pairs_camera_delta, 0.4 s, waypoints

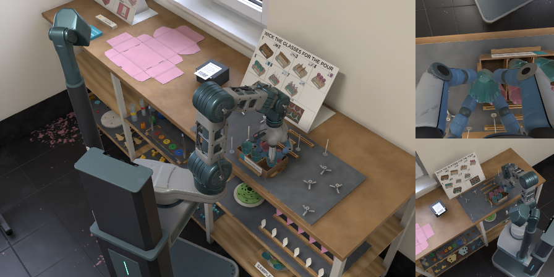R 240 58 1726, 4 71 70, 15 -70 70, 41, tips 0 -30 157, 30 0 157, 0 30 157, -30 0 157. Base. Camera 1385, -4 -71 -70

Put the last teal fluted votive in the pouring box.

position x=-14 y=-11 z=+12 rotation rx=-0.2 ry=-3.0 rz=-2.5 grip=-15 thumb thumb_x=+0 thumb_y=+7 thumb_z=-2 index index_x=-10 index_y=+0 index_z=-3 middle middle_x=+0 middle_y=-13 middle_z=-4 ring ring_x=+12 ring_y=+0 ring_z=-4 | base forward=+0 left=+0 turn_left=+0.0
